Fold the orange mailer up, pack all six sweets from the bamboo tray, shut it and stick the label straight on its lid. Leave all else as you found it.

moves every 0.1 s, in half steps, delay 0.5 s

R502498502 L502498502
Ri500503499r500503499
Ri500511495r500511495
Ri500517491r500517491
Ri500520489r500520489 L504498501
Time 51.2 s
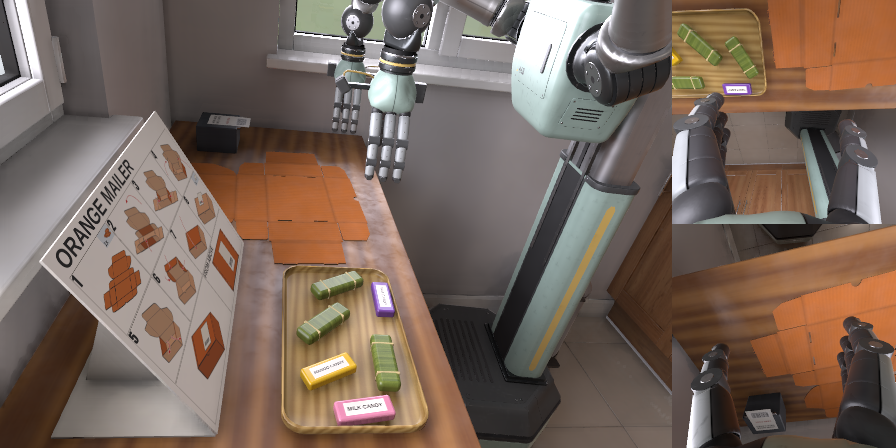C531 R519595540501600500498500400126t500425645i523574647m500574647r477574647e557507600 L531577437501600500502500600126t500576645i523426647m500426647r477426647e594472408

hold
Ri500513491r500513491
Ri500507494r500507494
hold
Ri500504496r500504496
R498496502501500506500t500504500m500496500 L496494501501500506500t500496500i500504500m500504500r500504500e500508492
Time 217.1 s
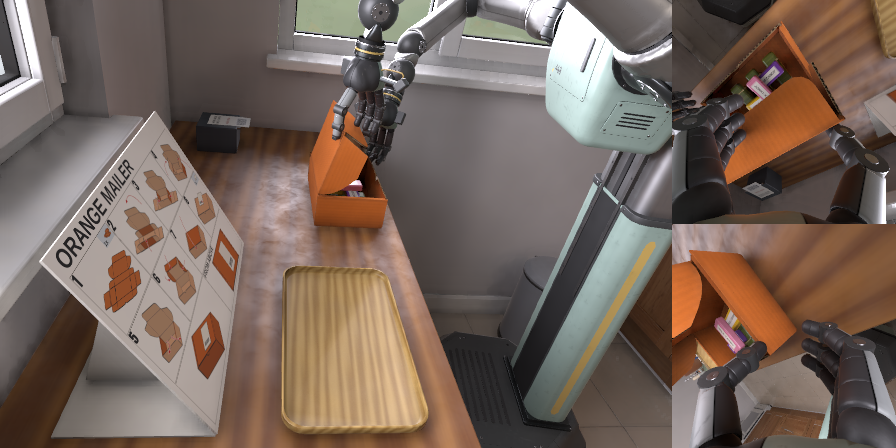C531 R538616533473583452547555569040t500470645i523528647m500528647r477528646e604520617 L521582483492600499440495420093t500557645i523447647m500446647r477446646e557482421

L510510500499498506500t500497500r500503501
L510510500499498506500
L510510498499500506500
L508508499499500506500t500497500
hold
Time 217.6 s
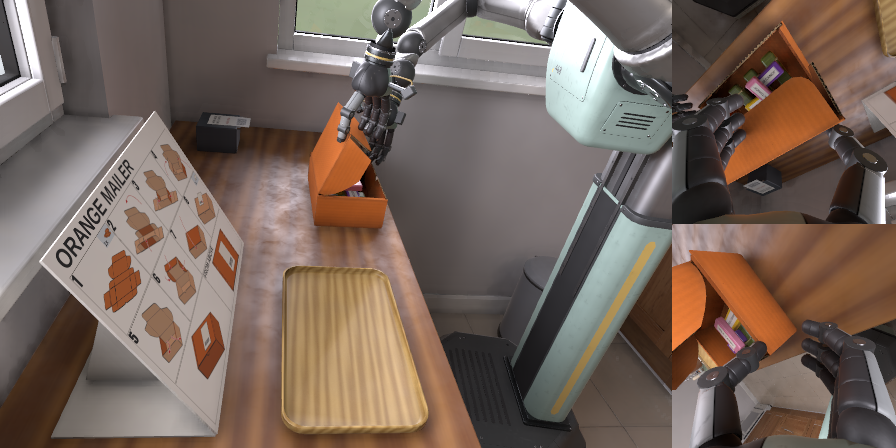C531 R538616533473583452547555569040t500470645i523528647m500528647r477528646e604520616 L523584483486599498441490420092t500556645i523447647m500446647r477446646e557481421

L502502500500498500500
hold
Lr500504500
L502502498
L504506499501498504500
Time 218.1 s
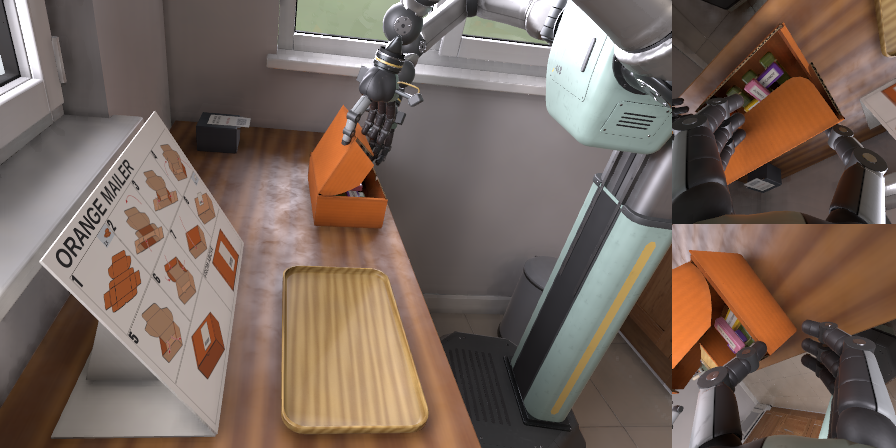C531 R538616533473583452547555569040t500470645i523528647m500528647r477528646e603520616 L526586483480598497441486420091t500555645i523447647m500446647r477446647e557481421

L508510499499498508500
L510512500499500508500
L508510501499500508500
L508510499499498508500
L508512499499498508500
L508512499499498508500
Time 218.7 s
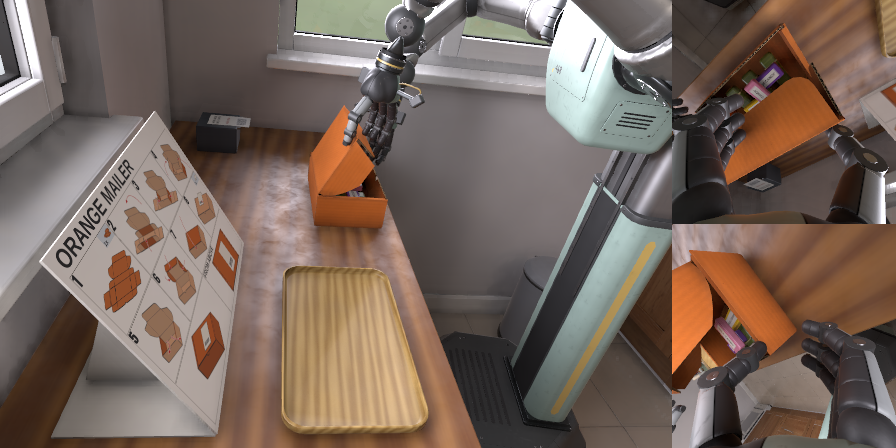C531 R538616533473583452547555569040t500470645i523528647m500528647r477528646e604520616 L526586484478597497442485420092t500556645i523447647m500446647r477446646e557481422

L508510499499498508500
L508512499499498506500r500503501
Rt500506499 L508512499499498506500
L506512499499498506500
L506512499499498506500t500499501
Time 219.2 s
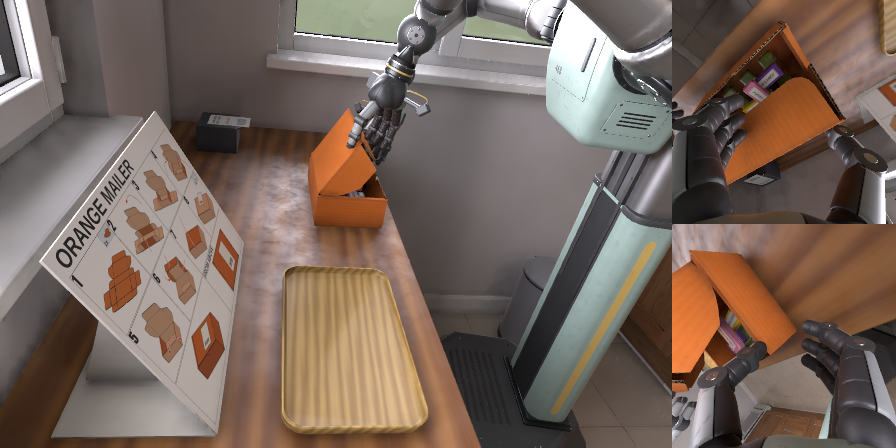C531 R538616533473583452547555569040t500470645i523528647m500528647r477528646e603520616 L529589484470595497443479420091t500555645i523447647m500446647r477446646e557481424

L506512499501498506500
L508514499501498506500
L508514499499498506500t500498500
L506512499499498506500t500498500
L504510499
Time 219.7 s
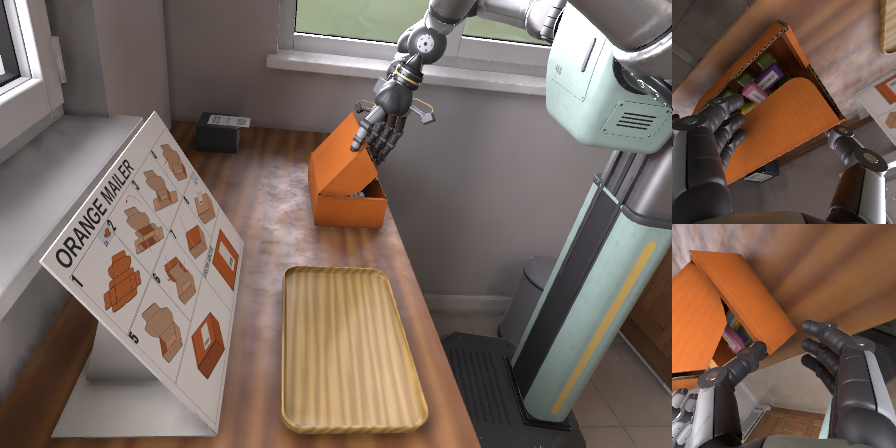C531 R538616533473583452547555569041t500470645i523528647m500528647r477528646e603520616 L530591484464593495445475420091t500555645i523447647m500446647r477446647e557482427

Rt500507500 L502508500500500502500
hold
L500502498t500498500r500502500
hold
L500506498500498502500
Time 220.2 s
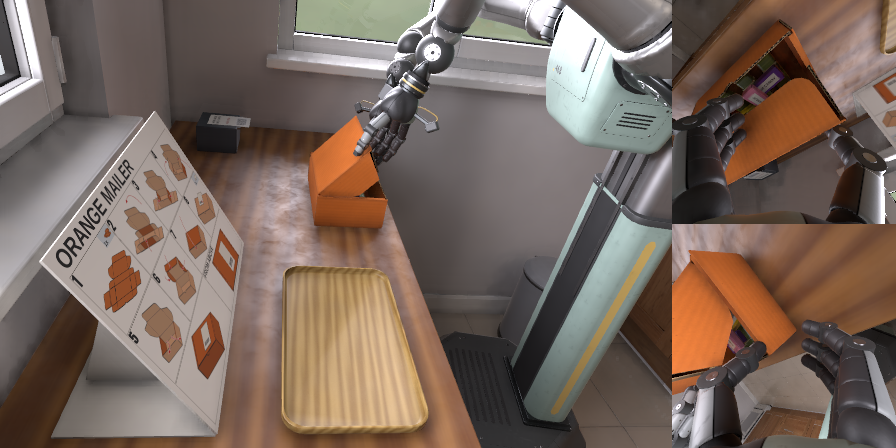C531 R538616533473583452547555569041t500470645i523528647m500528647r477528646e603520616 L532594484458591495447471420092t500556645i523447647m500446647r477446647e557483430

L504522499501496506500
L506536499501496508500r500502500
L506540499499498508500e496524533
L506538499499498506500e495524531
Rt500508499 L506532499e493522519
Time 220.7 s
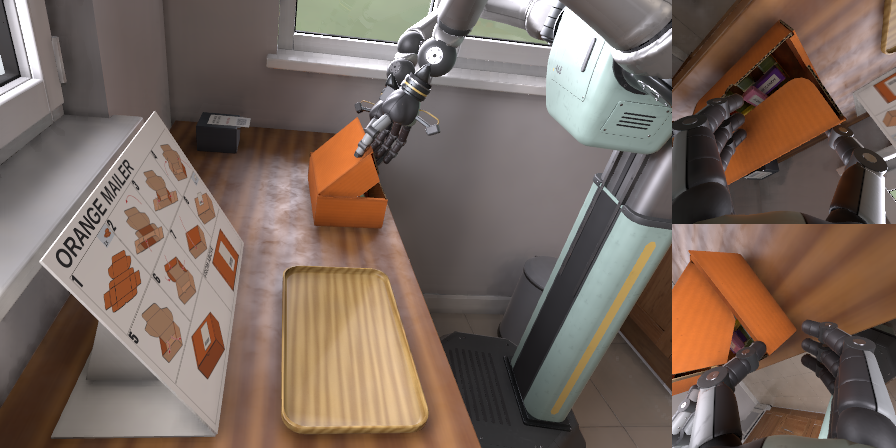C531 R538616533473583452547555569041t500470645i523528647m500528647r477528646e603520616 L533594484458590495447471420092t500556645i523447647m500446647r477446647e556484431

L504526499502500498500e493518505
L500520500501502494500
L498514500501504492500r500504500
hold
hold
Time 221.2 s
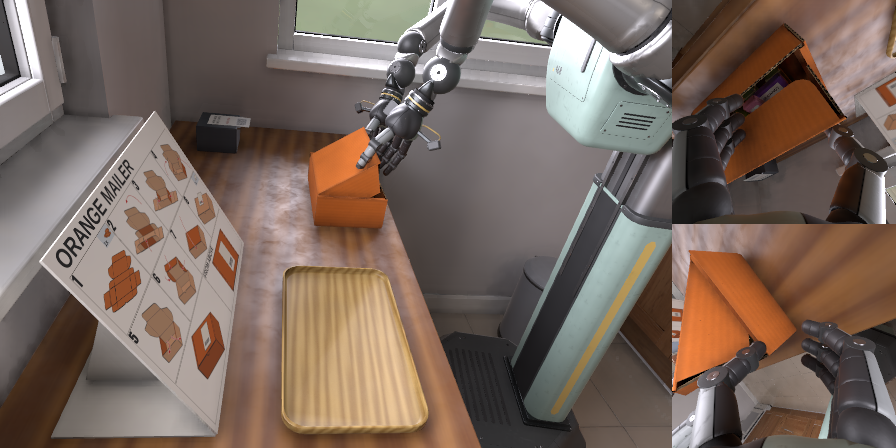C531 R538616534473583452547555569041t500470645i523528647m500528647r477528646e603520616 L535603484452588494450467420092t500556645i523447647m500446647r477445646e555489438

L514514501498508500500t500497501r500505501
R504510499t500508498 L529526503494516499500
R502494502 L529530503496514489500t500495501r500505501
R501474506508504497500 L518524501500510478500r500502500
R495456519515518493500 L514520499501508473500r500498500
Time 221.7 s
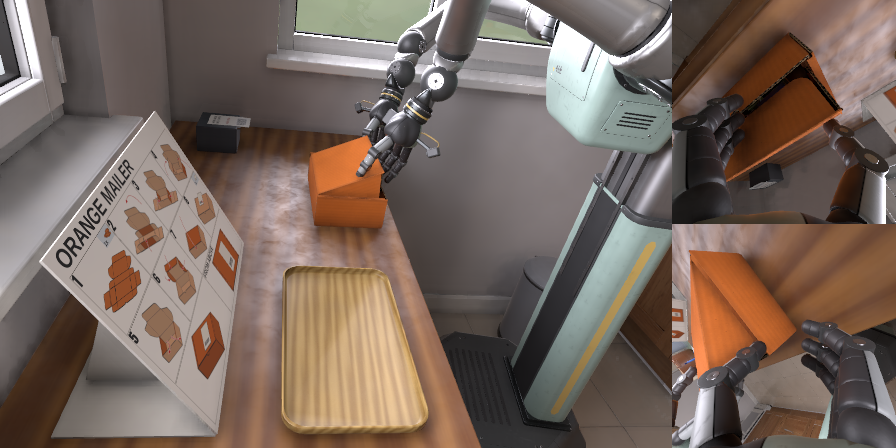C531 R538616533473583452547555569041t500470645i523528647m500528647r477528646e603520616 L535606485455589494446468422093t500557645i523447647m500446647r477445646e554491438

R489450539521534490500t500497501 L512518498502504477500
R481458554523544492500t500494501 L508514499503502485500t500496500
R478466559523548492500e479466485 L504514499503502491500t500496500
R485480539515534495500e481472487 L502508498501500496500
L502504498
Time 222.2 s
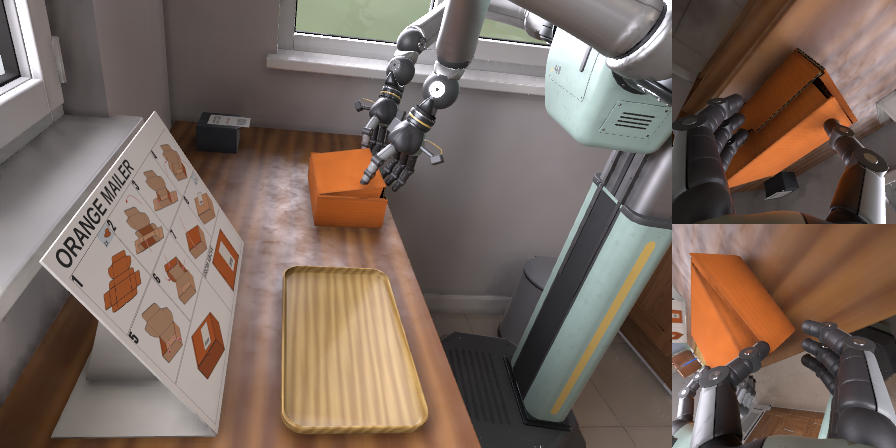C531 R537613535473585456551552569034t500476644i523528647m500528647r477528646e604517617 L541612485464593495435471430092t500556645i523447647m500446647r477449647e553495436

R500500500
hold
R496498499t500501500i500498500m500498500r500499500 L500498498i500501500m500501500r500500499
R470498505497508507500t500504500i500495500m500495500r500496500 L493464495502504498500t500494500i500504500m500505500r500504500e508472486
R439500513494516513500 L478428492499510496500t500491500i500508500m500508500r500507500
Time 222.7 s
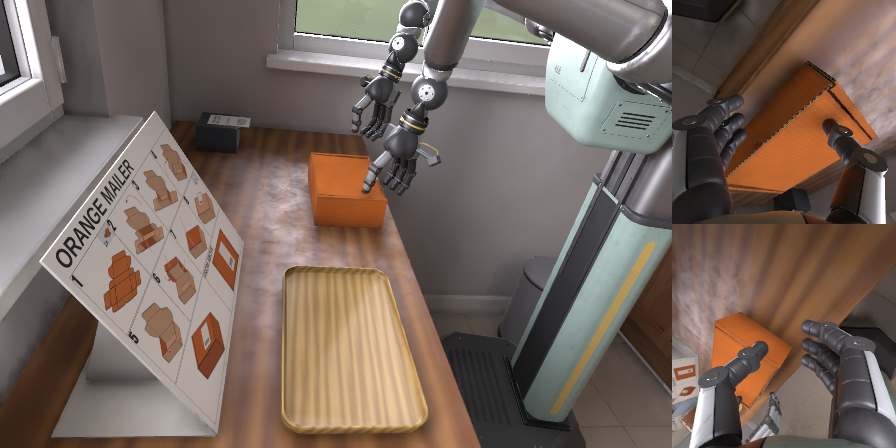C531 R533605548468593480575538555039t500472644i523528647m500528647r477528646e601510614 L542615485473596496431478430091t500555645i523447647m500446647r477447647e552497433

R416500521493520518500t500504500i500495500m500495500r500496500 L446422483497528492500t500490500i500510500m500511500r500510500
R399502524492522522500i500499500m500498500r500499500 L414438475492544489500t500492500i500511500m500512500r500512500
R391504526492522522500t500510497i500495498m500494498r500495499 L393456468492546491500t500494500i500504500m500505500r500505500e508478468
R385504529492524522500t500501500i500499500m500499500r500498500 L382464466492544491500t500495500i500505500m500505500r500505500e504490479
R387504528490524522500t500506498i500496499m500496499r500497499 L384472466492542491500t500504500i500501500m500501500r500501500e492518487
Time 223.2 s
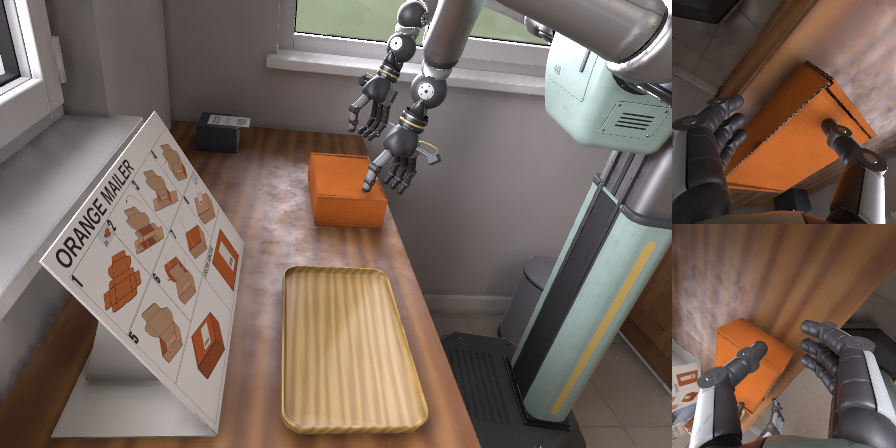C531 R527605549464591481576541551035t500473644i523526647m500526647r477526646e600511614 L540610485474597497430479432086t500552645i523448647m500448647r477448647e553490430

R391502526492522522500t500497502i500501501m500502501r500500501 L388478465495540493500t500493499i500509499m500509499r500509499e483538495
R391502526492522522500r500501501 L394486466495534493500t500498500i500502500m500502500r500502500e481548509
R389502524492524522500r500501501 L407490470495528495500t500493500i500503500m500503500r500503500e484544525
R395502525492524522500 L446496483498516498500t500499500i500499500m500498500r500498500
R404500521492522522500
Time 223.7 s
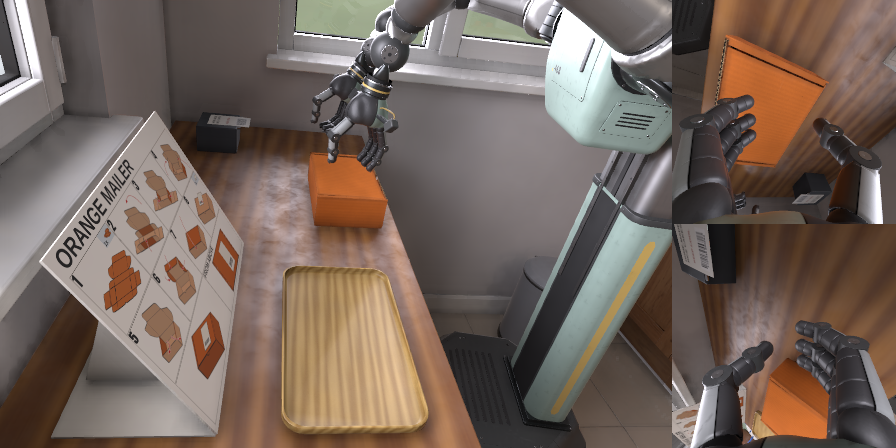C531 R498606556444581483575558531024t500479643i523521646m500520646r477521646e593517609 L514596478483598498408483465065t500543645i523459647m500460647r477459647e555486421

R428500517495514515500
R451500511497506509500 Lm500499500
R476498504
R494498499
hold
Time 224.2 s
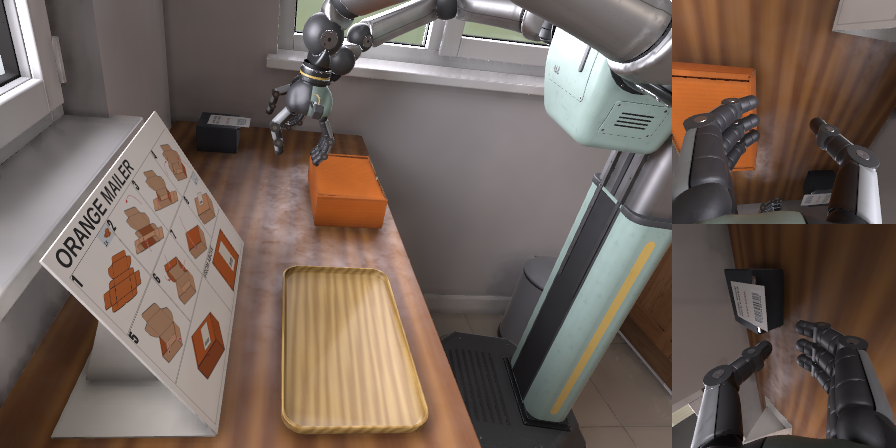C531 R467608564428568491568573510028t500477645i523522647m500522647r477522647e581525599 L492594472488599499401488489058t500539645i523463647m500463646r477463647e552494423

hold
hold
hold
R496514501
R490528502500502500500e479518473
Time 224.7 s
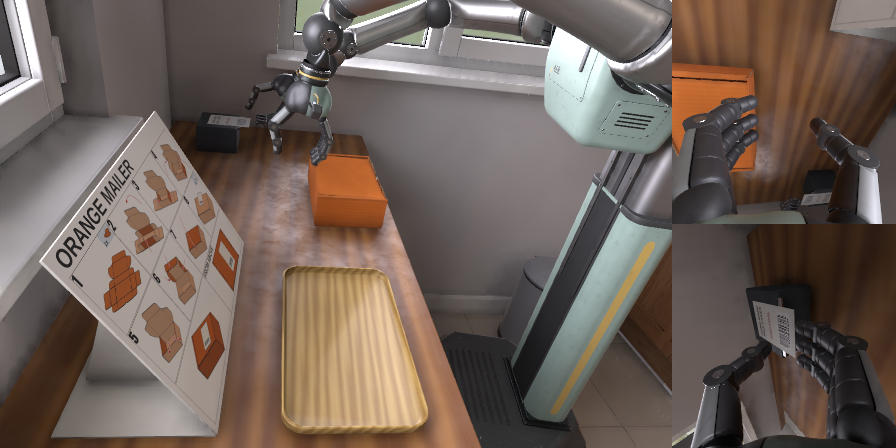C531 R457608566424564493564577506028t500477645i523522647m500522647r477522647e578528596 L492593472487599498401487489060t500540645i523462647m500462646r477462646e552494423

R486528501
R484516499
R483508497
R483498495
R489496496
hold
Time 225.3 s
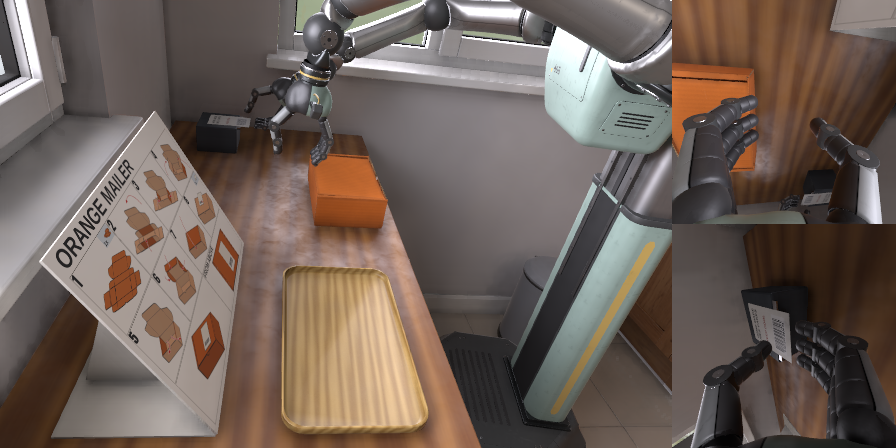C531 R456613566424564493564577505028t500477645i523522647m500522647r477522647e576531592 L492594472487599498401487488060t500540645i523462647m500462646r477462646e552494423

L502498498
hold
hold
hold
R504496497
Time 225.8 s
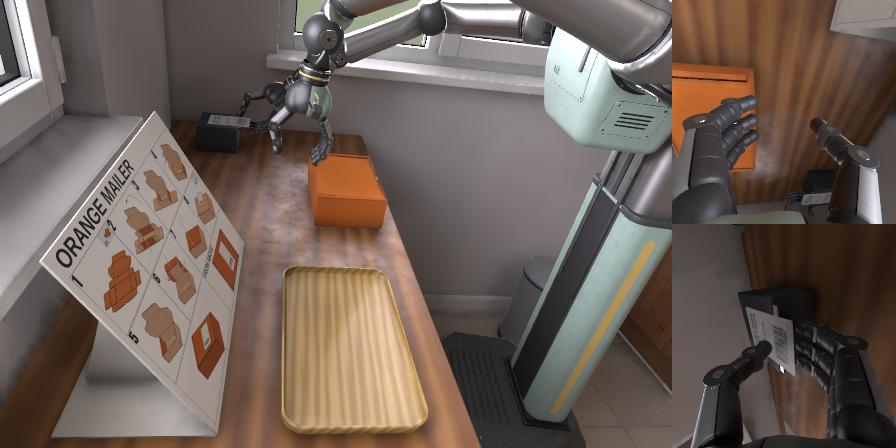C531 R451614566424564493564577505028t500477645i523522647m500522647r477522647e573532588 L492593472487599498401487488060t500540645i523462647m500462646r477462646e552494423

hold
R504496499
R502496500
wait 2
R504496497t500504500i500497500m500496500r500496500
R505496495t500506500i500495500m500495500r500495500
R506496497502500500500m500495500r500495500
R504496497t500506500i500495500m500495500r500495500
R502496498t500506500i500495500m500495500r500495500
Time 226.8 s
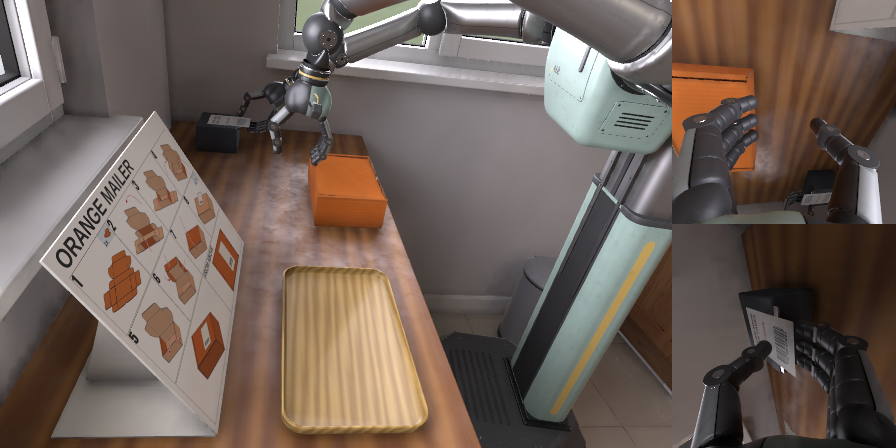C531 R451614566424564493564577505028t500477645i523522647m500522647r477522647e573532589 L492593472487599498401487488060t500540645i523462647m500462646r477462646e552494423

R502496498t500506500i500495500m500495500r500495500
Rt500506500i500495500m500495500r500495500
R502494500t500506500i500495500m500495500r500495500
Rt500506500i500495500m500495500r500495500
Rt500506500i500495500m500495500r500495500
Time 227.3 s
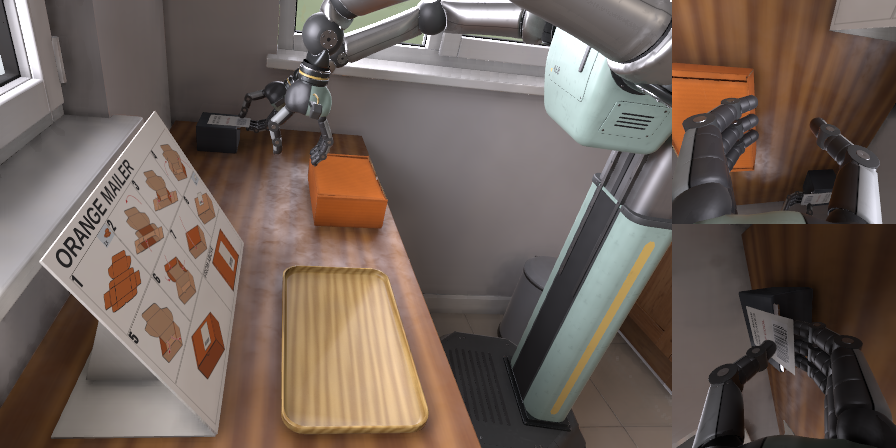C531 R452614566424564494564576506014t500483645i523516647m500516647r477516647e573532589 L492593472487599498401487488060t500540645i523462647m500462646r477462646e552494423

Ri500495500m500495500r500495500
Rt500502500i500499500m500499500r500499500
Rt500504497i500499499m500497498r500499499
Rt500508495i500498498m500495497r500498498
Rt500509495i500497498m500494497r500496498
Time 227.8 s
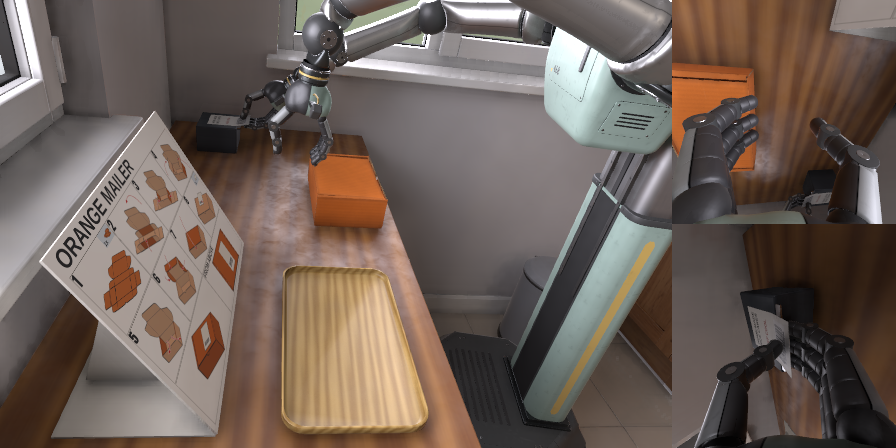C531 R452613566424564494564576506000t500491645i523509647m500509647r477509647e573532589 L492593472487599498401487488060t500540645i523462647m500462646r477462646e552494423

R504498497
Ri500498499m500493497
hold
R506492497i500499500
R508486497
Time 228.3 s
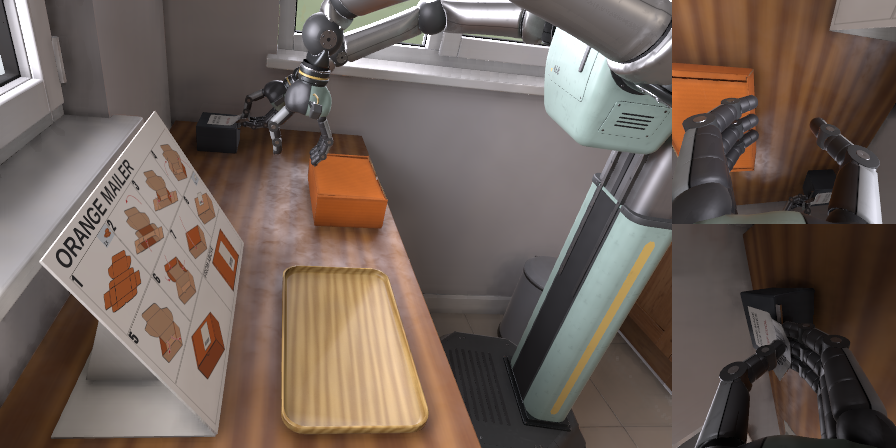C531 R451613566424564494564577506000t500494644i523505645m500509647r477506646e573532589 L492593472487599498401487488060t500540645i523462647m500462646r477462646e552494423

R510476498
R510468498t500507497m500493497
R504454499
R502448498
R500440498m500492497
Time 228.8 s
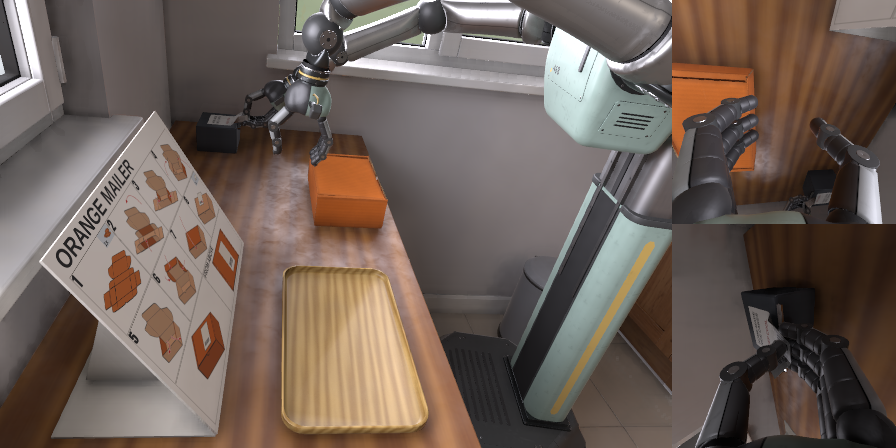C531 R452612566424564494564577506000t500494644i523504645m500508647r477505645e573531589 L492594472487599498401487488060t500540645i523462647m500462646r477462646e552494423

R498434498
R497444496
R501474496
hold
hold
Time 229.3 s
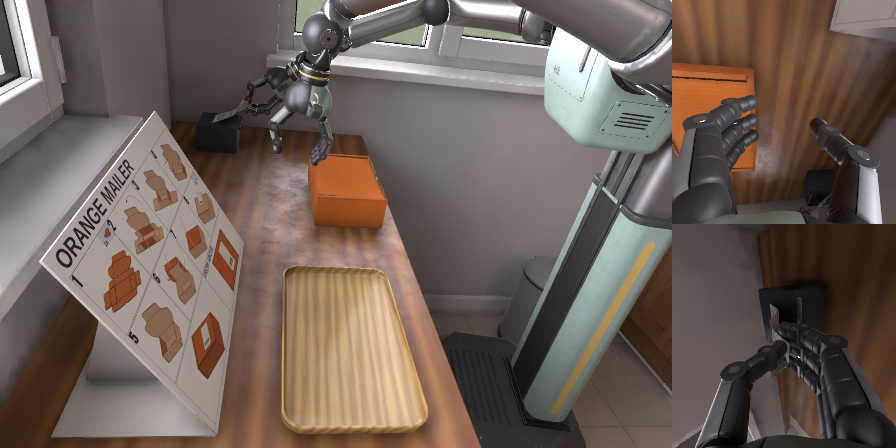C531 R452601566424564494564576506000t500495644i523503645m500509647r477504645e575525593 L492593472487599498401487488060t500540645i523462647m500462646r477462646e552494423

R523486480
R546476459
R568480439500498500500e520476521
R582492426500498498500e515484518
R588498423e515494516
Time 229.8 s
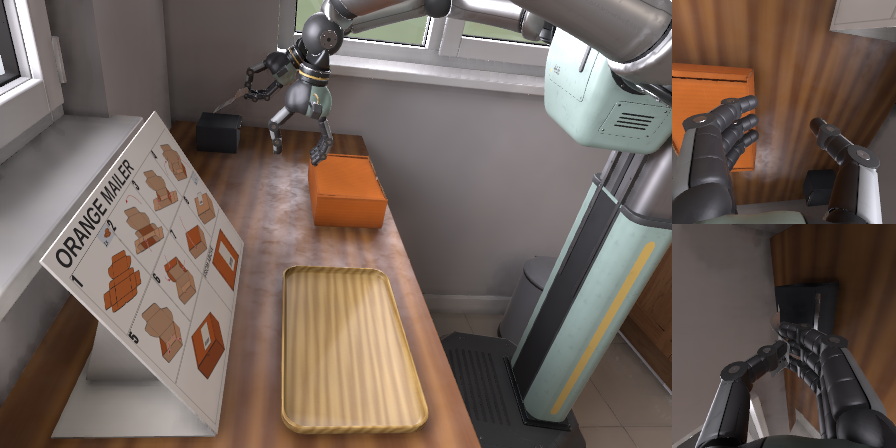C531 R452594566424565494564576506000t500495644i523503645m500509647r477504645e576521593 L492594472487599498401487488060t500540645i523462647m500462646r477462646e552494423

R589500421e510496510
R589498421500498498500
R590498423t500505498m500491496
R592496423
R590496425
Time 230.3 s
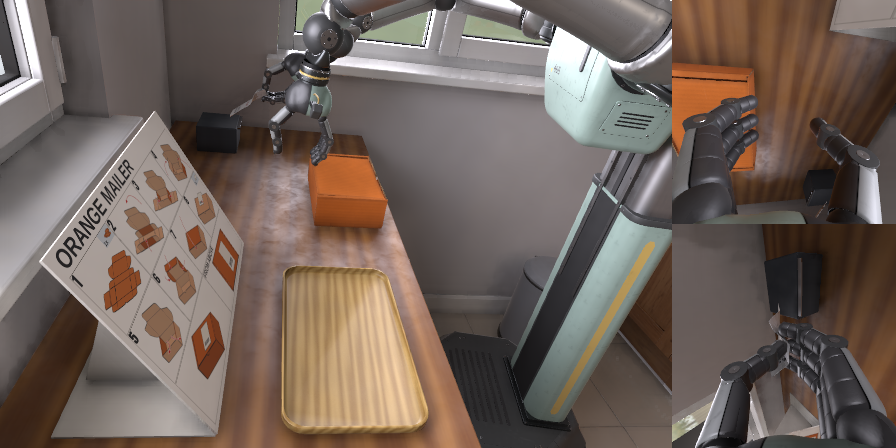C531 R470591550424565493565576506000t500495644i523503645m500509647r477504645e582517600 L492593472487599498401487488060t500540645i523462647m500462646r477462646e552494423

R592498423502498498500e475490472
R588498423e464488460
R590500423e456492447
R588500423e451490432 L502498502
R581500429502500498500 L502500522
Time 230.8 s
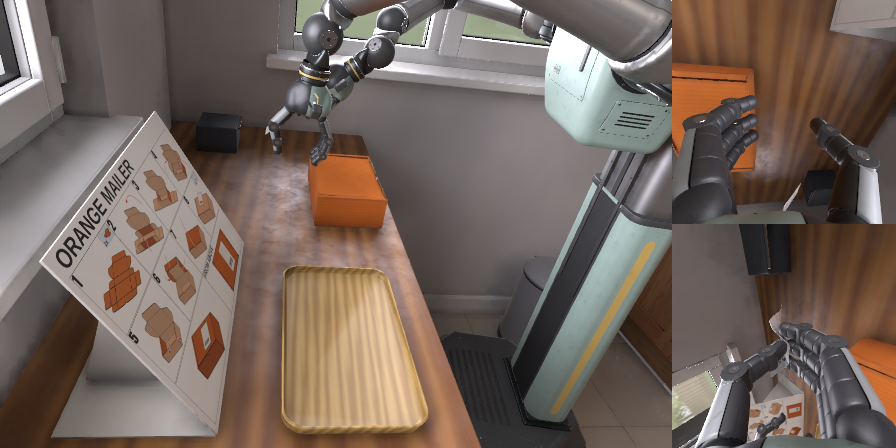C531 R495590529425565492565576506000t500495644i523503645m500508647r477504645e582516600 L492593472487599498401487488060t500540645i523462647m500462646r477462646e552494423

R570502437502500498500e449474408 L499500549
R548504451e460466414 L495498576
R530506464e473464430 L493498595
R513504483e487480460 L493500595
R505500495e498492490 L494500589e519554608
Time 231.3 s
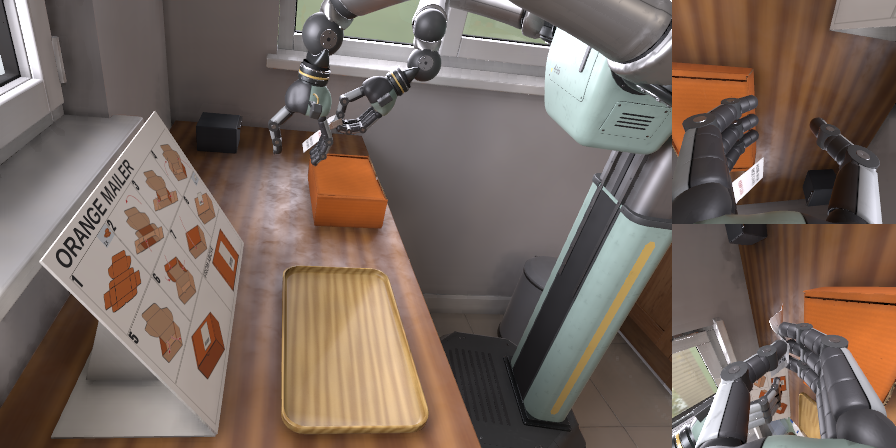C531 R519590509426566491566575508000t500495644i523503645m500508647r477504645e570512585 L492593474487599499401487488060t500540645i523462647m500462646r477462646e552494425

L496500568
L498498547500500500500
L500496522
hold
hold
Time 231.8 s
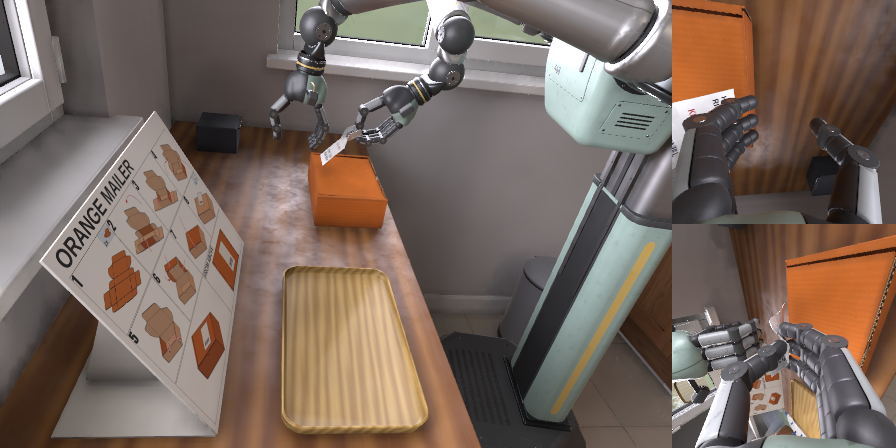C531 R526591502426567492566574508000t500495644i523503645m500508647r477504645e564505569 L489594497488599498401488489060t500540645i523462647m500462646r477462646e554503450

hold
Rm500490496
hold
hold
R504500497 L506498497
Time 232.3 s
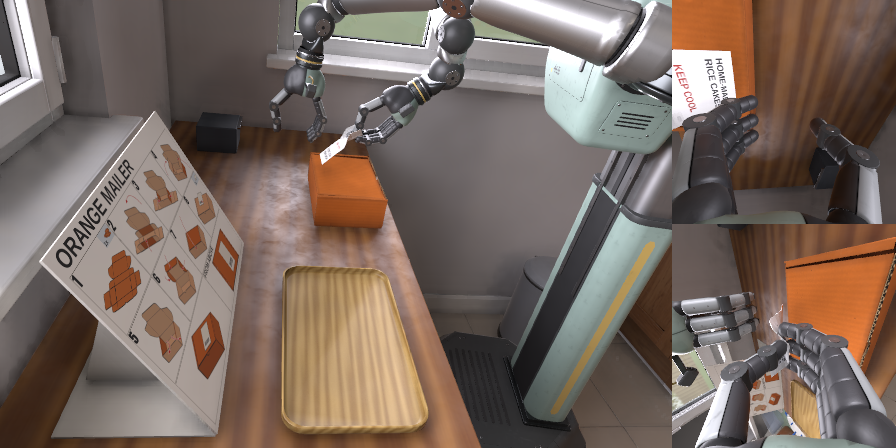C531 R526591502426567492567574508000t500495644i523503645m500508647r477504645e564505569 L488594504488599498401488489060t500540645i523462647m500462646r477462646e557507460

hold
hold
hold
R506510499e500498498 L506500497
R508524499e497504494 L506504499
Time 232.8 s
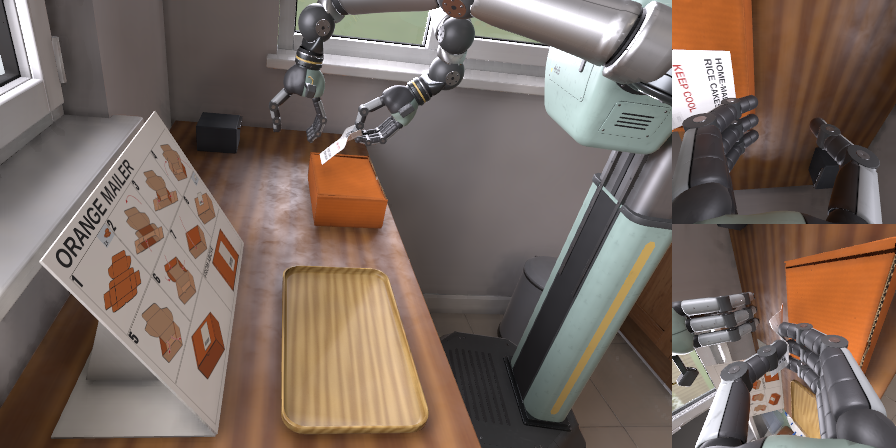C531 R526591502426567492567574508000t500495644i523503645m500508647r477504645e564506569 L488594504488599498401488489060t500540645i523462647m500462646r477462646e557507460

R506530497 L506506499
R506534499 L508508501
R512536500 L508508501
R516534499 L506506501
R518530499 L508506501
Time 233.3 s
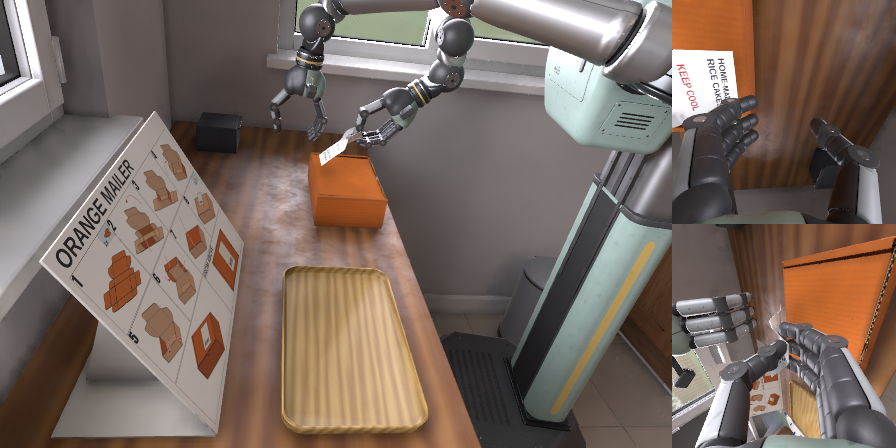C531 R527594502426567492566574508000t500495644i523503645m500508647r477504645e564506568 L489594504488599498401488488060t500540645i523462647m500462646r477462646e557507459

R518524499t500504499m500489495 L508508499
R516516499 L506508499
R512510500 L506506499
R506504499
Rt500505498i500499500
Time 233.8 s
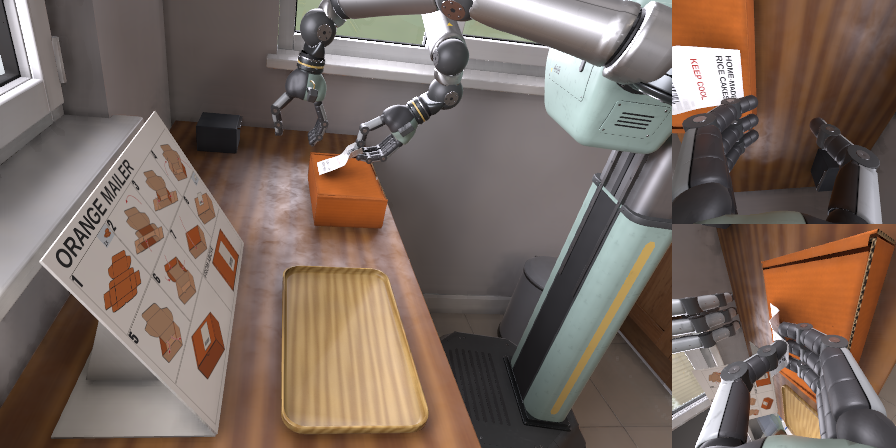C531 R529604502426567492567574508000t500495644i523503645m500508647r477504645e562513567 L490596505488599498401488489060t500540645i523462647m500462646r477462646e557508460

hold
hold
hold
hold
R504496497
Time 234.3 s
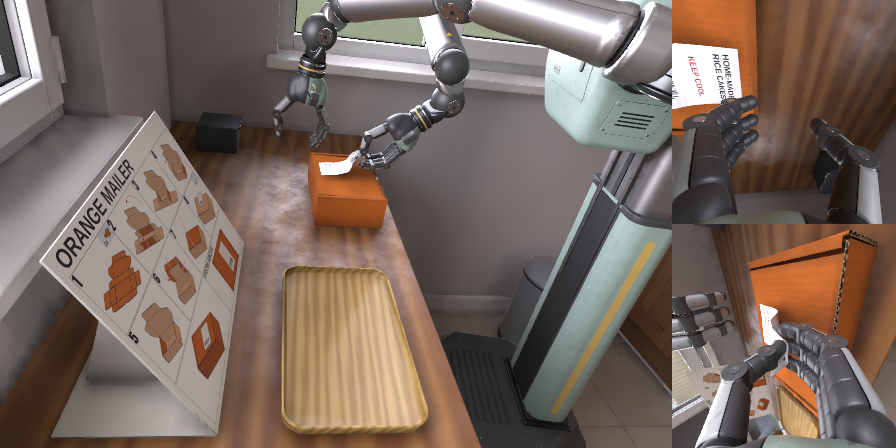C531 R531607503426567492566574508000t500494645i523503645m500508647r477504645e562516566 L490598506488599498401488489060t500540645i523462647m500462646r477462646e557509460

hold
hold
hold
L528518477
L551534458
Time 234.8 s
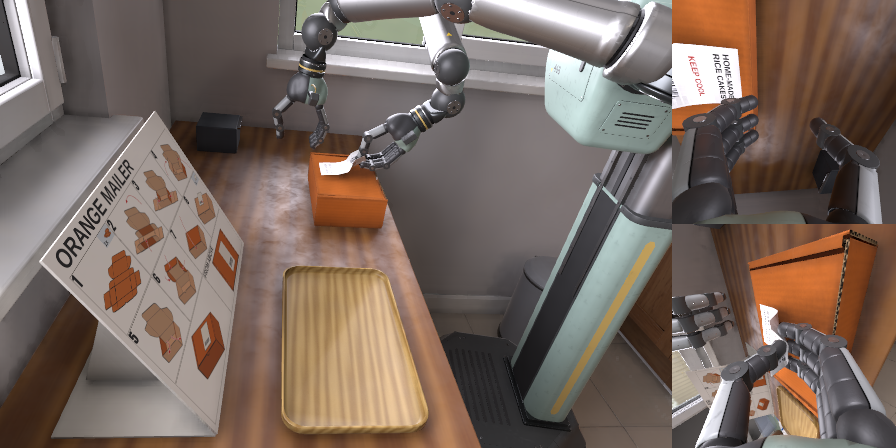C531 R531607503426567492567574508000t500494644i523503645m500508647r477504645e562516566 L490598506488599498401488489060t500540645i523462647m500462646r477462646e557509460

R503498493 L549536459
L541538470502500500500
L526534489
L512524498
L504518499
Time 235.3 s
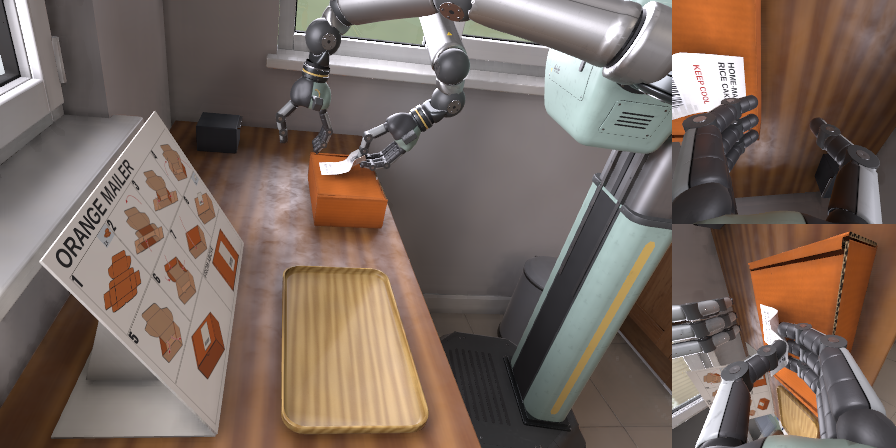C531 R531607503426567492567574508000t500494644i523503645m500508647r477504645e562516566 L495602502487599498401487489060t500540645i523462647m500462646r477462646e553507450

L502512500
hold
L502508498
Li500499501
Lm500499501
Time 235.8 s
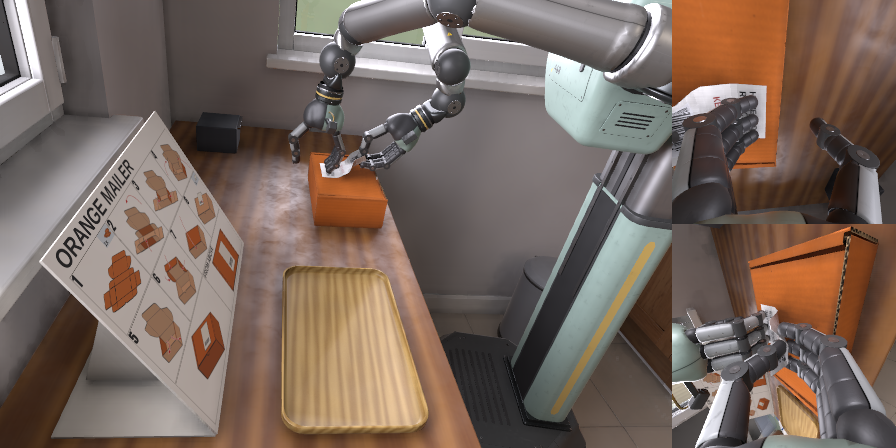C531 R531607502426567492567574508000t500494645i523503645m500508647r477504645e561516566 L501610498488599499401488488060t500540645i523462646m500462646r477462646e551509443

Rt500504498m500492496r500499500 Lr500500501
Rt500501500m500497499 Li500498501
Rt500499500m500501500r500501500
Ri500501500 Li500498501
Rt500499500i500502500m500501500r500501500 Lm500498501
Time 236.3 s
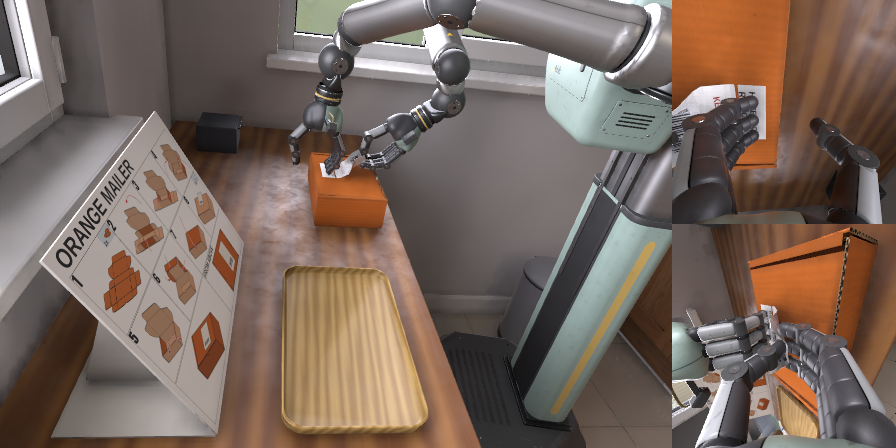C531 R531607502426567492566574508000t500494645i523503645m500508647r477504645e561516566 L501610498489599499401489488060t500540645i523463646m500463646r477462646e551509443

Rt500498500m500501500r500501500 Lr500499500
Rt500496500i500504500m500503500r500503500 Li500497501
Rt500492500i500508501m500508500r500509500
Rt500491500i500509501m500510499r500512500
Ri500508501m500510499r500512500
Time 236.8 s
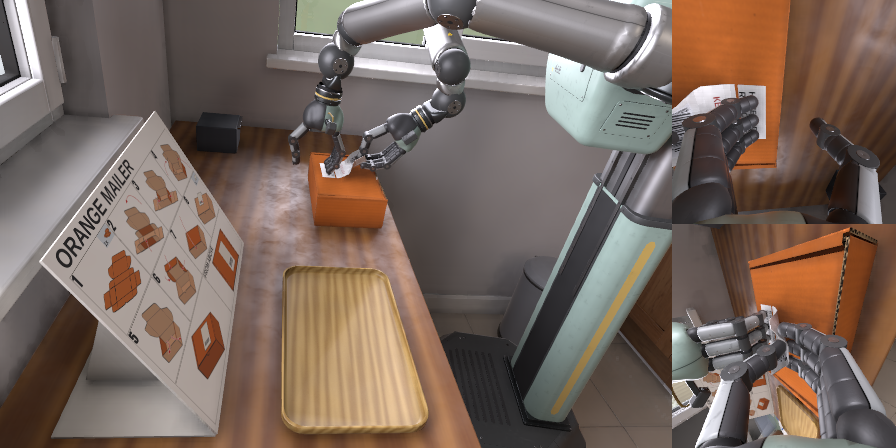C531 R531607502426567492566574508000t500493645i523503645m500509647r477506646e562516566 L501610498489599499401489489060t500540645i523463646m500463646r477462647e551509443

R504498499i500505501r500506501
Ri500503501m500504499r500501501 Li500497501
Rr500498501
R510494500m500501499
R514490499m500500499
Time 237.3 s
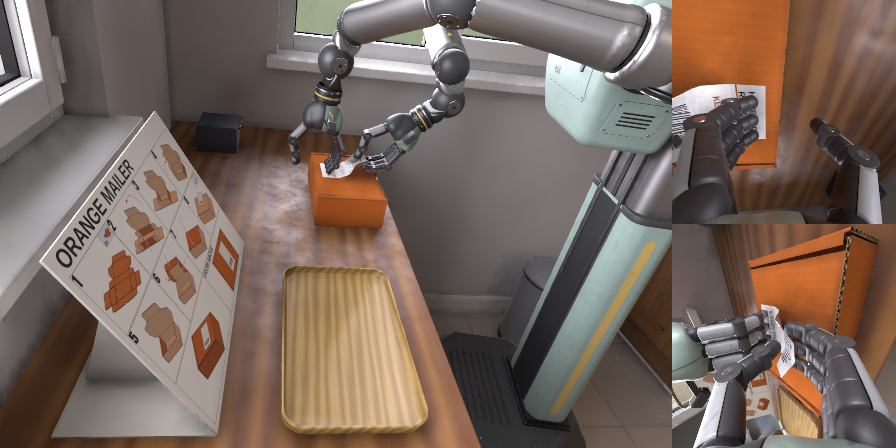C531 R531607502426567492566574508015t500485645i523512646m500518647r477516646e562516566 L501610498489599499401489488060t500540645i523462646m500462647r477462647e551509444

R518486501m500499499e498480486
R522484500m500498499e498470480 Li500499501
R526482499r500499499e497462470
R528478499m500497500e497452460 Li500503501m500503500
R530474499r500498498e500444453 Li500505501m500504500
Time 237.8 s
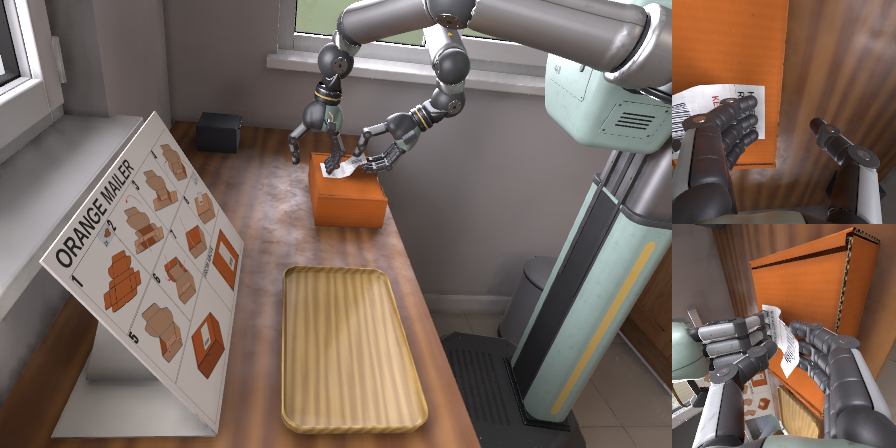C531 R532606502426567492566575508020t500483645i523515646m500521646r477517647e561515565 L501610498489599499401489488062t500540645i523461647m500461647r477462647e551509444

R531474501m500497501e502446455 Li500504501
R518484501e503468473 Li500504501
R506494501m500498500
hold
Rm500499500 Li500504500
